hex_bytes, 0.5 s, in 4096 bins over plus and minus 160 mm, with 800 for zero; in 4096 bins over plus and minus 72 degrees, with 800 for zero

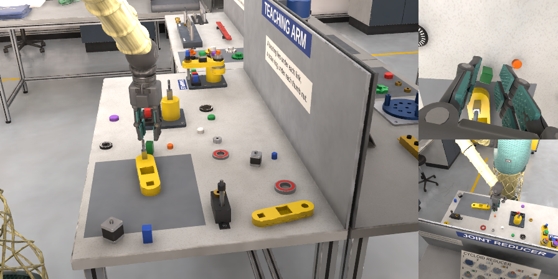R -185 587 1174, 0 100 0, 100 0 -10, 32. Base. Camera 652, -1 47 88, 100 2 0

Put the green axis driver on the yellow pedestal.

8037FA9748008007F9B5E800800800
